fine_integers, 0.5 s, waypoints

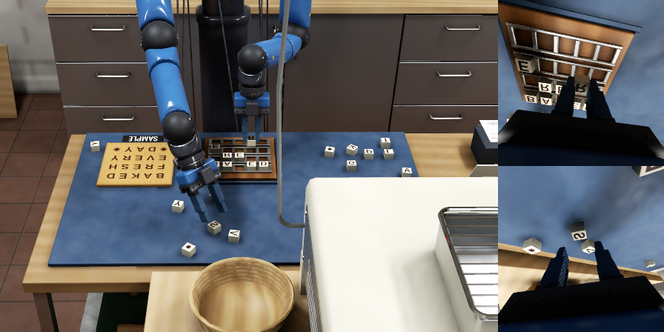R 722 -18 71, 38 36 -85, -69 73 0, 44. L 407 81 82, 17 -1 -98, 0 100 -1, 23. Base. Camera 2104 35 1203, -81 2 -58, 2 100 1
72232,-1838,7059,-9640,24338,2779,4378,40680,8073,8217,55,29676,-93,2277,0,0,0

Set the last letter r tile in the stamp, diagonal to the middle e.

72301,-1795,5458,-9653,24317,2742,4378,40461,8075,6675,55,29698,-103,33,-21,-87,-1
